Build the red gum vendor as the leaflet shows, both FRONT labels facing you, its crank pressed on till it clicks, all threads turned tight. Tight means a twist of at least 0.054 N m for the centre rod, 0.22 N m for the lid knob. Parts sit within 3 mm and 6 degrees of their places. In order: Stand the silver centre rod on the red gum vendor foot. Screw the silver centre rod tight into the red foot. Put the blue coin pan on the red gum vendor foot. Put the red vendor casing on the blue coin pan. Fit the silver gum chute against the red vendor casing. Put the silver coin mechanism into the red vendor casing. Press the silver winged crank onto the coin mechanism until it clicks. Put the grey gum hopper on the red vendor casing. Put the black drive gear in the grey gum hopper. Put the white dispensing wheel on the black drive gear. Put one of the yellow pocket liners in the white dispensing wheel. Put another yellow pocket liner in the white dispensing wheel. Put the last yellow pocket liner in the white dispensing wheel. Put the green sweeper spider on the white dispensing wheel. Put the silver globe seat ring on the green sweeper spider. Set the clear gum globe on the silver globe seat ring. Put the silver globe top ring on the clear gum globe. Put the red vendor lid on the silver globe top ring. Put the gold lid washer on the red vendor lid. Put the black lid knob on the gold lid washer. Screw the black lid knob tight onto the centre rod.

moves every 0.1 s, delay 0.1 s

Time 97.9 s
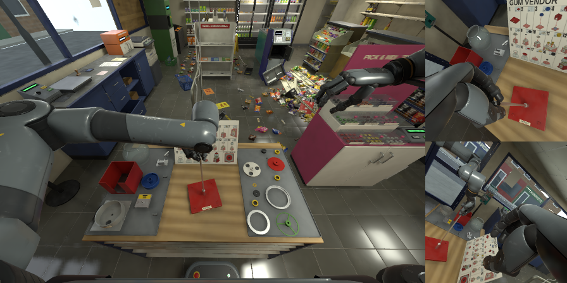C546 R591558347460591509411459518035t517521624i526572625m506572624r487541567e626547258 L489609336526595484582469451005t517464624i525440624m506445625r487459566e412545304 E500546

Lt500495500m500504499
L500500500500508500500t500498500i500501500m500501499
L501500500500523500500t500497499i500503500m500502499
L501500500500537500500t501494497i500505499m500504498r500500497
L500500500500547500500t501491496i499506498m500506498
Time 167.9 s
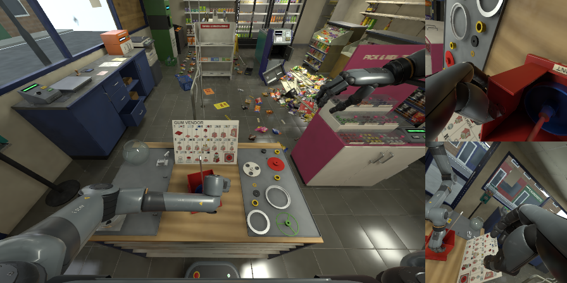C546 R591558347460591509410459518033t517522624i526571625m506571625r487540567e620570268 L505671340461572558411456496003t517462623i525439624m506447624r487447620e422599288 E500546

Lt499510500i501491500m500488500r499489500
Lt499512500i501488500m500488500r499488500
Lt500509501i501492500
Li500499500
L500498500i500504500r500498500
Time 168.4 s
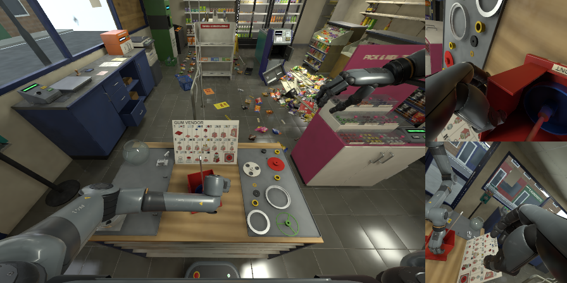C546 R591558347461591509410459518033t517522624i526571625m506571625r487540567e620570268 L505672340461572557411455496025t517473623i526427624m506434624r486435620e422599288 E500546

L501494500i500505500
L502488501
L505481501
L512477502
L520475504
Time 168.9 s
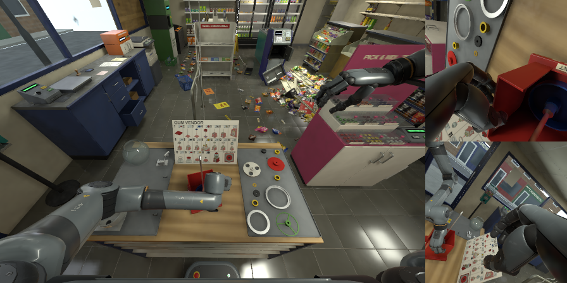C546 R591558347460591509410459518033t517522624i526571625m506571625r487540567e620570268 L507666340461572557411455496025t517474624i525432624m506433624r486433620e422597290 E500546

L529476506
L535481507e530494514
L532486506e528494511
L523491504
L512495502
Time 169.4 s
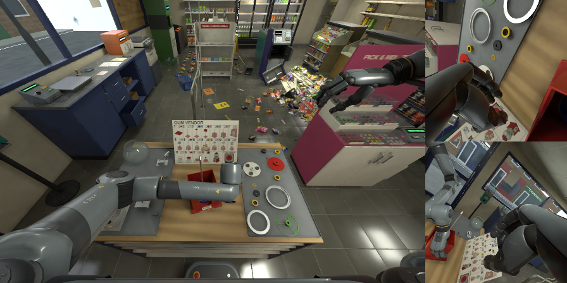C546 R591558347461591509410459518033t517522624i526571625m506571625r487540567e619570268 L521655343461572557411455496024t517474624i525433624m506433624r486433620e434594296 E500546

hold
L499499500
hold
hold
Lt500501500i500498501m500501500
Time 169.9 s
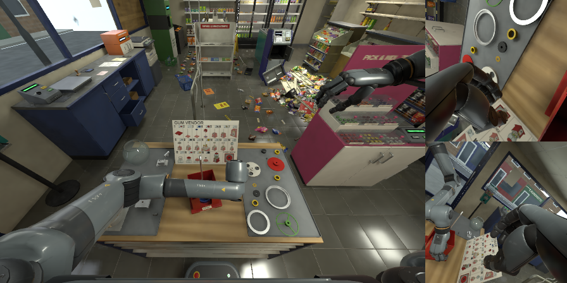C546 R591558347461591509410460518033t517522624i526571625m506571625r487540567e620570268 L525654343461572557411455496024t517474624i525433624m506433624r486433620e438594297 E500546

Lt499509502i501489503m500507496r500505498
Lt499523501i502477502m500518479r501520485
Lt500531500i503471500m500520463r502525468
Lt501531497i503473497m500513461r501521453
Lm500506472r500509465
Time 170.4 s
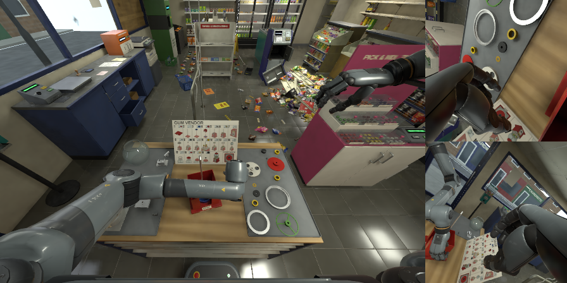C546 R591558347460591509410459518033t517522624i526571625m506571625r487540567e620570268 L525654343461572557411455496046t516493626i527411627m506451604r487452605e437594297 E500546

Lm500503489
Lm500501494r500500494
Lr500499496
hold
hold
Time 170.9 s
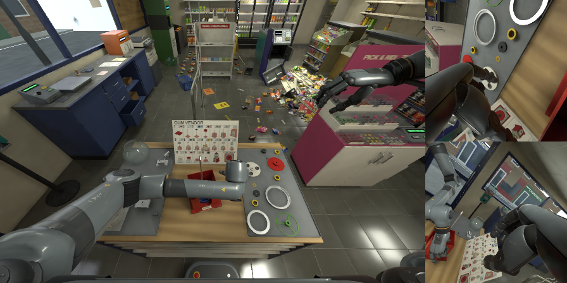C546 R591558347460591509410459518033t517522624i526571625m506571625r487540567e619570268 L525654343461572557411455496071t517513622i529395624m506456575r487461569e437594297 E500546

hold
L497496502500498499500
L494492504500496498500t499490502i499508502
L489486508499493497500t500485502i499513502
L485480511498491495500t500483498i499515499
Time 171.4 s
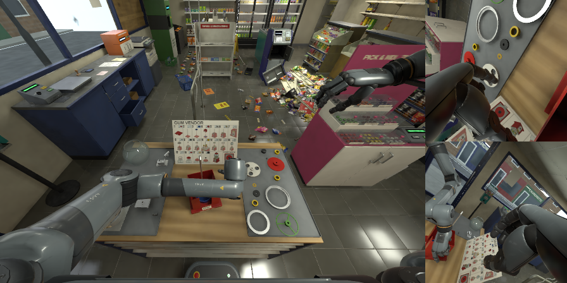C546 R591558347460591509410459518033t517522624i526571625m506571625r487540567e619570268 L523652345460573556410457492065t517508623i529399625m506456575r487460567e436594297 E500546

L479474515498487494500t500487493i499511496
L475469517498485493500t500488487i499510490
L474468518498484493500t500489487i499512486
L474470517498484493500t500489491i499511488
L473472517498484493500t500495497i500507495
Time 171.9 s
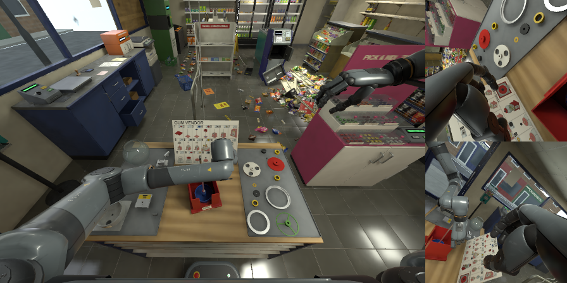C546 R591558347460591509410459518033t517522624i526571625m506571625r487540567e620570268 L510636353457580542410468470031t517486610i527421613m506456575r487460567e427591296 E500546

L471475518498483493500t500496499m500500499r500500499
L471480518498484493500t500498499i500503499m500500501
L471485517499484494500t500494498i499506497m500500499
L470491516499484494500t501489497i499511495m500500497r500500497e486497496
L469494517499484493500t500501500i500501500m500501500r500500501
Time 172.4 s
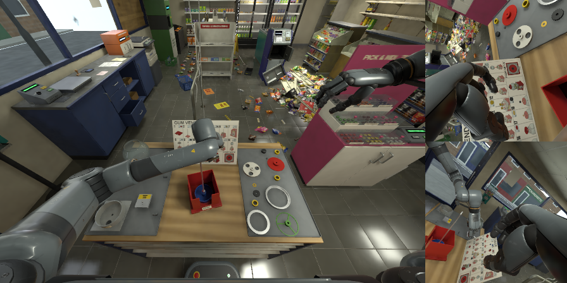C546 R591558347460591509410459518033t517522624i526571625m506571625r487540567e620570268 L495625362458587525420478444019t517478607i526430608m506456574r487460566e418589294 E500546

L468496516499483493500t500503501i500496502m500500501r500500501
L468498515499483493500m500500502
L467499515500484494500
L466500515500484494500
L466500515500483493500
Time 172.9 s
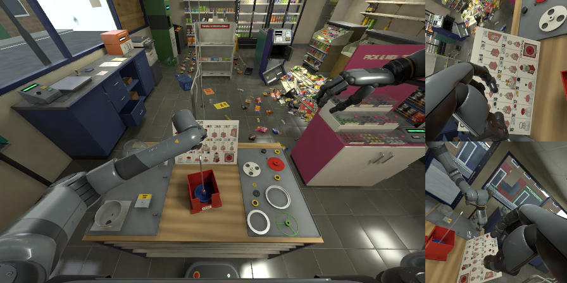C546 R591558347460591509410459518033t517522624i526571625m506571625r487540567e620570268 L477624371465593511439486422021t517479608i526428609m506456575r487460567e411589290 E500546

L465500514500483493500
L464501513500484494500
L465503512500484494500
L463505512501483494500
L463508512501484494500
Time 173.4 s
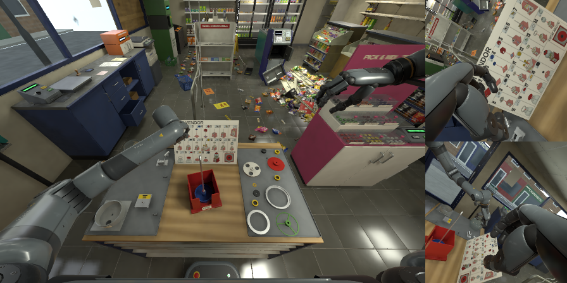C546 R591558347460591509410459518033t517522624i526571625m506571625r487540567e620570268 L458625378475597501466492406021t517479608i526428609m506456575r487460567e406590286 E500546

L463514511501484494500e492502490
L464520510502484494500
L463528509502484495500
L464533508502485495500
L465536508502485495500
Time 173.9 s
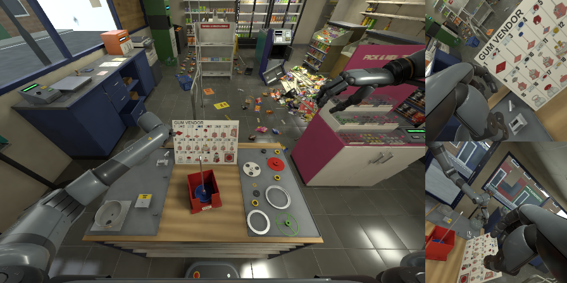C546 R591558347460591509410459518033t517522624i526571625m506571625r487540567e620570268 L438636384487599497496497400021t517479608i526428609m506456575r487460567e403593280 E500546

L467538507502486495500
L468539506502487495500
L469540505502487496500
L474534504503489497500
L478529503502491497500
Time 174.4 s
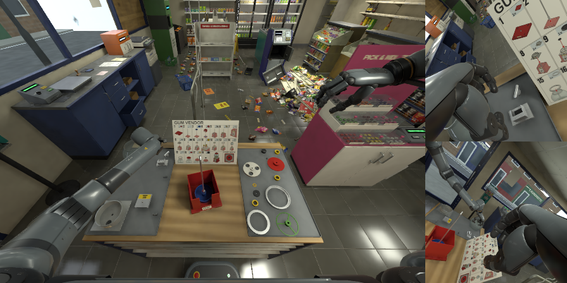C546 R591558347461591509410459518033t517522624i526571625m506571625r487540567e620570268 L420657388497600498522499402021t517479608i526428609m506456575r487460567e406599277 E500546

L485520502501493498500
L492511501501496499500
L497505500
hold
L500500500
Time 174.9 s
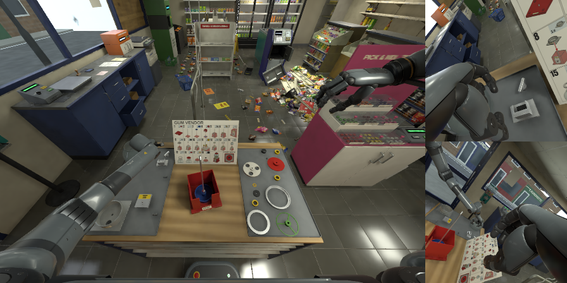C546 R591558347461591509410459518033t517522624i526571625m506571625r487540567e620570268 L414665389500600500530499405021t517479608i526428609m506456575r487460567e409601277 E500546

hold
hold
R500505500e500505500 L500504500e498503500
R500513500e500513500 L500512500e498511500
R500520500e500520500 L500520500e500519500
R500524500e500523499 L500525500e501522500
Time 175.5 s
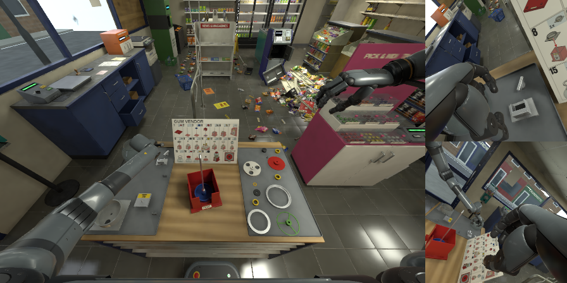C546 R591559347461591509410459518033t517522624i526571625m506571625r487540567e620569268 L414665389500600500530500405021t517479608i526428609m506456575r487460567e408599277 E500546

R500525500e500523499 L500525500e501522500
R500523500e500522500 L500523500e501521500
R500519500e500520501 L500520500e500520500
R500514499e500517502 L500514500e497519499
Le497511499
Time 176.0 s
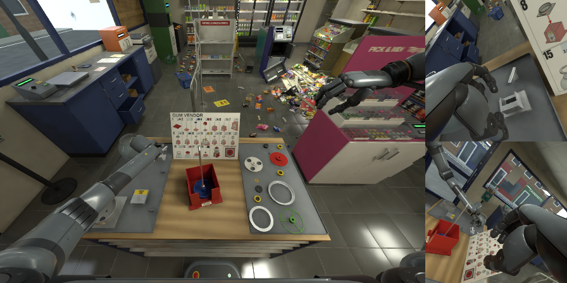C546 R591559347460591509410459518033t517522624i526571625m506571625r487540567e620569268 L414666389500600500530500404021t517479608i526428609m506456575r487460567e409599277 E500546

hold
hold
L500501499
R500501500
L500502500
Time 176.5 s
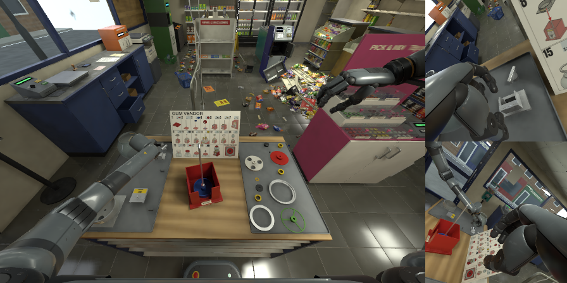C546 R591558347461591509410459518033t517522624i526571625m506571625r487540567e620570268 L414665389500600500530500405021t517479608i526428609m506456575r487460567e408600277 E500546

L501510501
L501520502
L500527501501501500500
L500528501
L500521500
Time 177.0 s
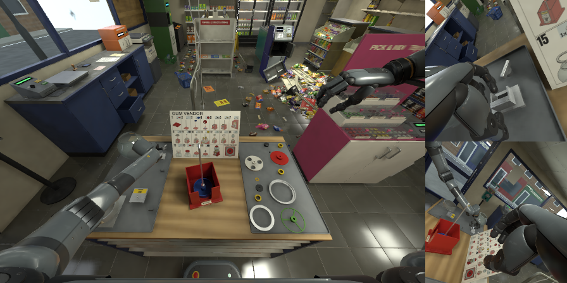C546 R591558347461591509410459518033t517522624i526571625m506571625r487540567e620570268 L414674389500600500529500404021t517479608i526428609m506456575r487460567e412602279 E500546

L500512500500500501500
hold
L500502499
Lm500500501
hold
Lt500497500i500503500
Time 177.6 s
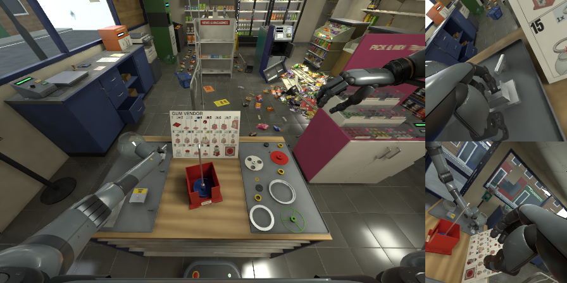C546 R591558347461591509410459518033t517522624i526571625m506571625r487540567e620570268 L414679390499600500529501404021t517479608i526428609m506456574r487460567e415603280 E500546

Lt500495500i500505500
Li500505500
Li500505500
Li500505500
Lt500499500i500505500
Lt500498500i500506500
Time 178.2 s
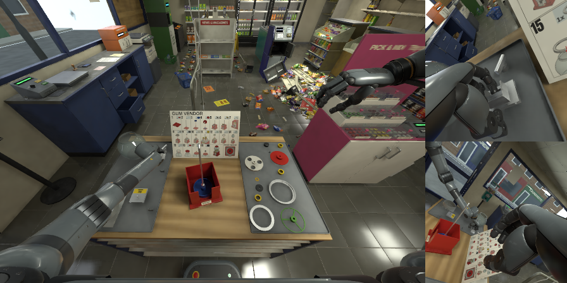C546 R591558347460591509410459518033t517522624i526571625m506571625r487540567e620570268 L414679390499600501529501404013t517474608i526435609m506456574r487460567e415603280 E500546

Lt500497500i500506500
Lt500496500i500506500
Lt500496500i500506500
Lt500496500i500506500
Li500506499
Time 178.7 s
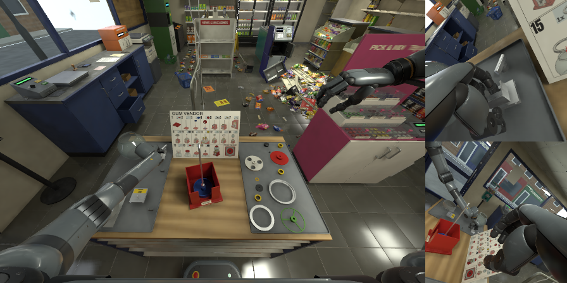C546 R591558347460591509410459518033t517522624i526571625m506571625r487540567e620570268 L414679390499600501529501404004t518470608i525443609m506456574r487460567e415603280 E500546

Lt500496499i500502499
Lt500496499i500500499
Lt500495499
Lt500495500
Lt500496500
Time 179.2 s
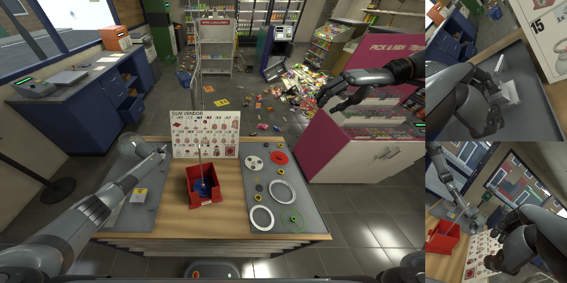C546 R591558347460591509410459518033t517522624i526571625m506571625r487540567e620570268 L414679390499600501529501404000t518465607i525446609m506456574r487460567e415603280 E500546

Lt500496501
Lt500501500i500502499
Lt500499499i500504498m500500499r500500499
Lt501496497i500506497m500500497r500500497
Lt501495497
Lt501494497i500506497m500500497r500500497
Lm500500497r500500497
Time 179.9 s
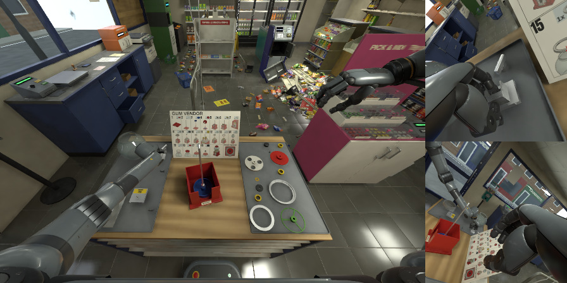C546 R591558347460591509410459518033t517522624i526571625m506571625r487540567e620570268 L414679390499600500529501404000t517462607i524447609m506456572r487460564e415603280 E500546

Lm500500497r500500497
Lt501495498m500500497r500500497
Lm500500497r500500497
hold
L500500499m500500497r500499498
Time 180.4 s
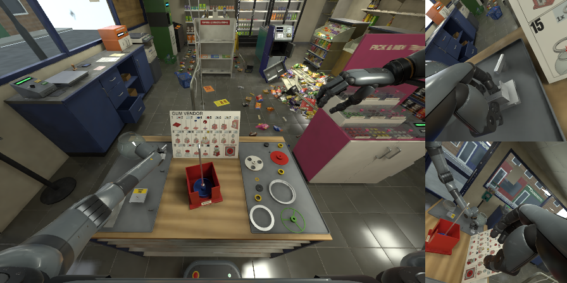C546 R591558347460591509410459518033t517522624i526571625m506571625r487540567e620570268 L414679389500600500529500404000t517461607i524447609m506456567r487460559e415603280 E500546

L500498499
L500494500
L499485500m500499498r500499499
L499478500
L500479500
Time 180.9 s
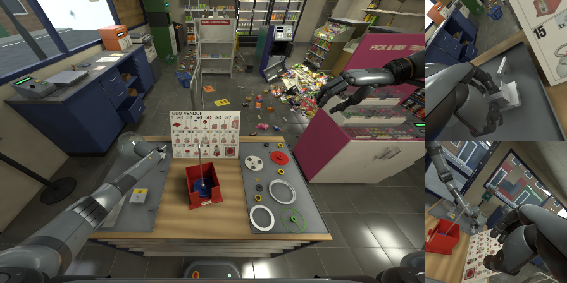C546 R591558347460591509410459518033t517522624i526571625m506571625r487540567e620570268 L414675389499600500529500404000t517461607i524447609m506455564r487458558e414602279 E500546

L500483501
L501490501
hold
R500500500 L500500500
hold
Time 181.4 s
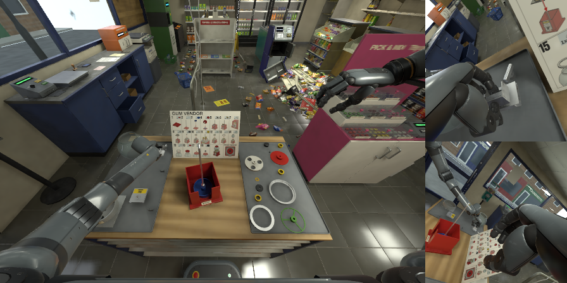C546 R591558347460591509410459518033t517522624i526571625m506571625r487540567e620570268 L415669389500600500529500404000t517461607i524447609m506455563r487458557e411601278 E500546

L500499499
L499498497500498500500
L499497495501496500500
L499496490501493500500
L497495484501489501500
L496494480501485501500e494506484
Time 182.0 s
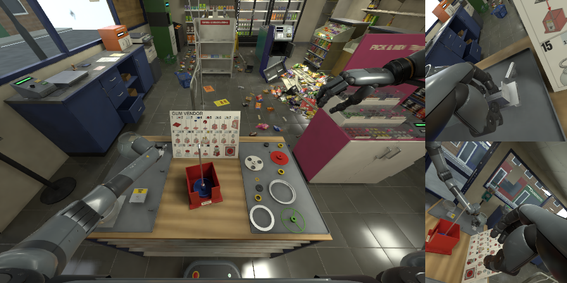C546 R591558347461591509410459518033t517522624i526571625m506571625r487540567e620570268 L414668387500600501535501406000t517461607i524447609m506455563r487458557e410603275 E500546

L497495477501483501500e495507483
L497497476501482501500
L497499476501482501500
L497499476501482501500
L497499476501482501500
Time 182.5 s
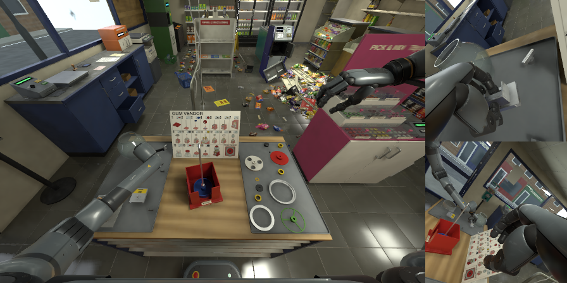C546 R591558347460591509410459518033t517522624i526571625m506571625r487540567e620570268 L412666375497600503562504422000t517461607i524447609m506455563r487458557e408607266 E500546

L497500476501482501500
L497501476500482501500
L497502477500483501500
L497504479501484501500
L498507483500487501500e504504495
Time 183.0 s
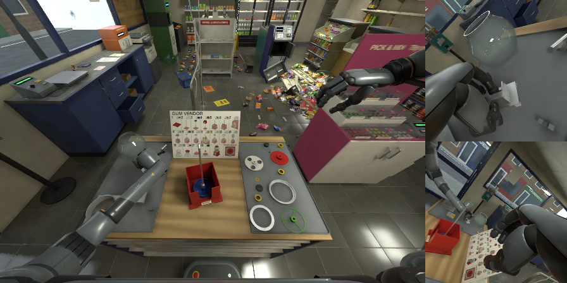C546 R591558347461591509410459518033t517522624i526571625m506571625r487540567e620570268 L410666362495600503585506447000t517461607i524447609m506455563r487458557e411612259 E500546

L499509488500491501500
L499509493500495501500
L500508496
L500504499500499500500
hold
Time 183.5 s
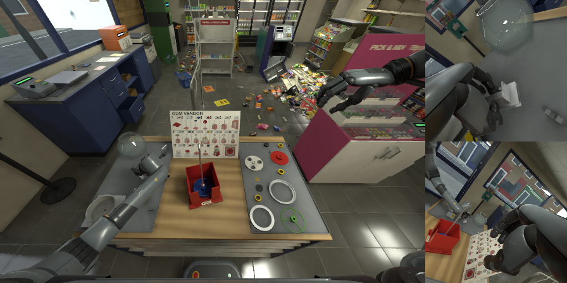C546 R591558347461591509410459518033t517522624i526571625m506571625r487540567e620570268 L409671356493600503592507461000t517461607i524447609m506455563r487458557e413614257 E500546

hold
hold
L500505500
L500510500
L500514499
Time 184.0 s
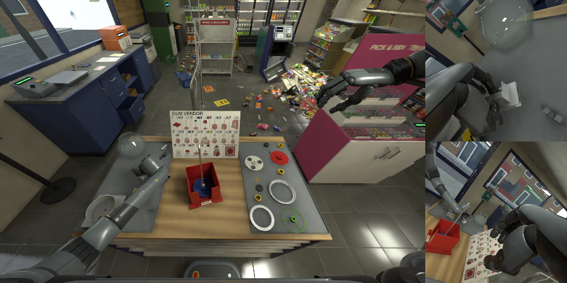C546 R591558347461591509410459518033t517522624i526571625m506571625r487540567e620570268 L409673356493600503592507461000t517461607i524447609m506455563r487458557e413614257 E500546

L500515500
L500512500
L500507500
hold
hold
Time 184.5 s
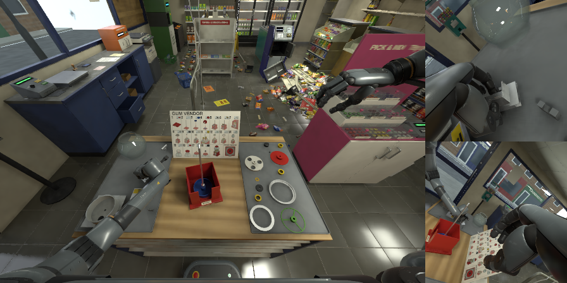C546 R591558347461591509410459518033t517522624i526571625m506571625r487540567e620570268 L409679356493600503592507461000t517461607i524447609m506455563r487458557e415615257 E500546

hold
Lt502496498i500504497r500499499
L500500500t501499499i500502499r500500499
Lt500501500i500499500r500501500
Lt500501500r500501501
Lt500502500i500498500
Lt500503500i500497500
Lt500506500i501493500m500501502r500500501
Lt500511501i501487500m500501506r500501505
Lt500515501i501484500r500502506
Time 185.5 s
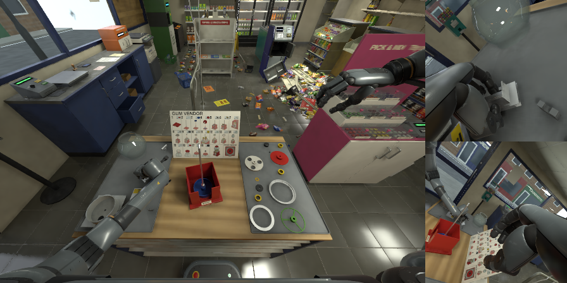C546 R591558347461591509410459518033t517522624i526571625m506571625r487540567e620570268 L409679356493600503592507461000t517465607i525443609m506455563r487458558e415615258 E500546

Lt500511500i501489500m500500506r500501506
Lm500500506r500500505
Lm500500505
L500499499m500500504
L500493499
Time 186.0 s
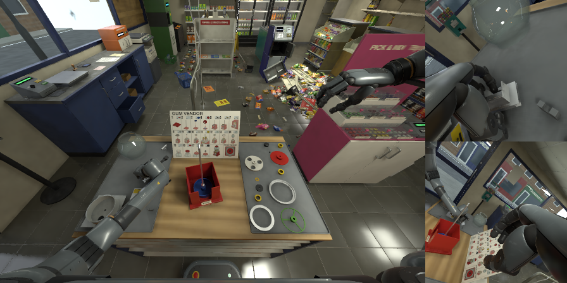C546 R591558347460591509410459518033t517522624i526571625m506571625r487540567e620570268 L409679356493600503592507461020t517479607i526428609m506456573r487460566e415615258 E500546

L500486500
L500477500
L500470500
L500470500e492496500
L500476500
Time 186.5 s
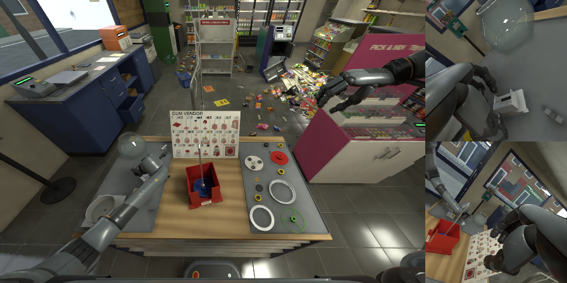C546 R591558347460591509410459518033t517522624i526571625m506571625r487540567e620570268 L409669356493600504592507461021t517479607i526428609m506456575r487460566e413614256 E500546

L499487500
hold
L500500500
hold
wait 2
Lt500501502i500499502m500500501
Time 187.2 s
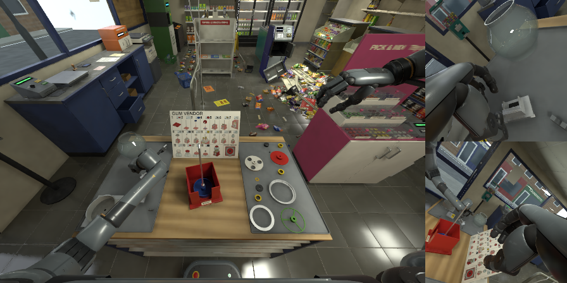C546 R591558347460591509410459518033t517522624i526571625m506571625r487540567e620570268 L409663356493600503592507461021t517479607i526428609m506456575r487460566e411613256 E500546

Lt500505508i501492509m500499511
Lt500517515i502479515m500485534
Lt500528513i502473512m500463546
Lt500527507i502478505m500442537
Li501490500m500456516
Li501494499m500473502
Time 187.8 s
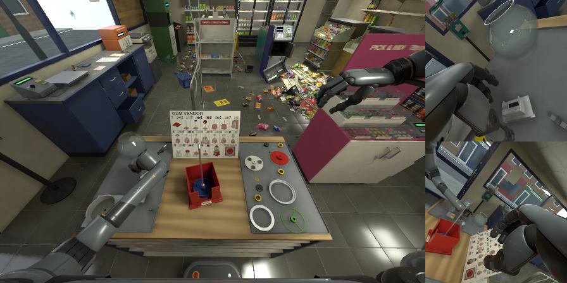C546 R591558347461591509410459518033t517522624i526571625m506571625r487540567e620570268 L409663356493600503592507461077t517505623i528400625m506423623r487460566e411613256 E500546

Lt500503499m500488499
hold
hold
hold
hold
L500498500500502500500
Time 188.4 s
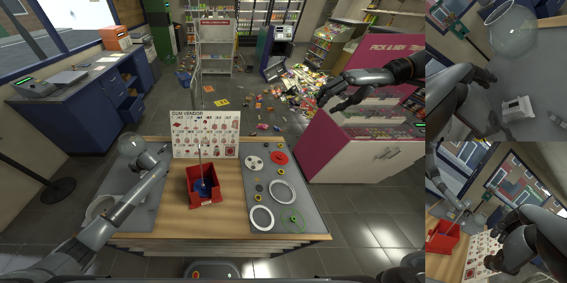C546 R591558347461591509410459518033t517522624i526571625m506571625r487540567e620570268 L409663356493600503592507461096t516513622i529394623m506393625r487460566e411613256 E500546

L500495500500504499500t500491502i499507502m500502500
L499491500500507498500t500485502i499513502m500508500
L499487500500511498500t500483502i499515501m500512500
L499485501500514497500t500487500i499511500m500512500
L498484501500515496500t500491500i499509499m500512500
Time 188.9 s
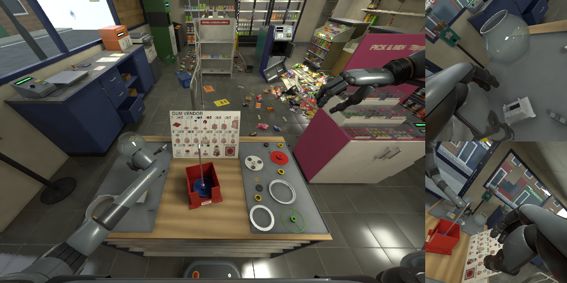C546 R591558347460591509410459518033t517522624i526571625m506571625r487540567e620570268 L409658356496600504586505449076t517497624i528408625m506403625r487460566e408612254 E500546

L498482501500517496500t500496500i500503500m500511500
L498483500500518496500t500497500i500504500m500505500
L499486501500518496500i500501500m500501500e482487490
L499489501500517496500t500494500i500503500m500500499e483487492
L499492501500516496500t500499500i500501500m500502500
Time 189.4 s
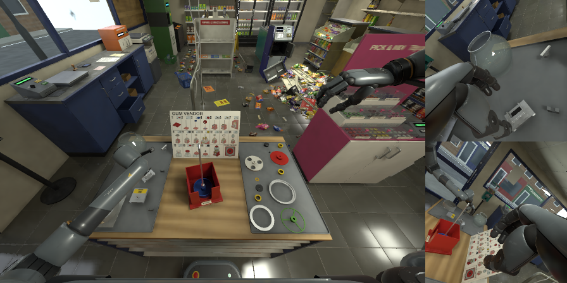C546 R591558347460591509410459518033t517522624i526571625m506571625r487540567e620570268 L409650357505600504564500423060t517491624i527415625m506413625r487460566e399607248 E500546

L498496501500517496500t500496500i500502500m500504500
L498497501500517496500t500503500i500501500m500502501
L498498501500517495500t500502500m500501500
L499500501500517495500
L498500501500517496500
